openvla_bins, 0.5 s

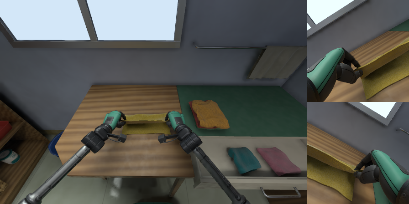R 71 102 653, -24 27 93, -4 -96 27, 0, tips 14 42 123, 17 52 125, 6 45 63, -10 43 56, -22 42 51. L -156 101 655, 22 28 93, -5 96 -28, 0, tips 16 -38 123, 17 -55 125, 7 -45 63, -10 -43 56, -22 -42 51. Base. Head 0 41. Camera 1375, 0 -71 -70

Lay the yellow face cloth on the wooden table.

129 153 137 146 127 127 0 128 128 128 128 128 128 128 128 128 128 128 128 128 128 128 129 155 135 146 130 127 0 128 128 128 128 128 128 128 128 128 128 128 128 128 128 128 128 128 128 128 128
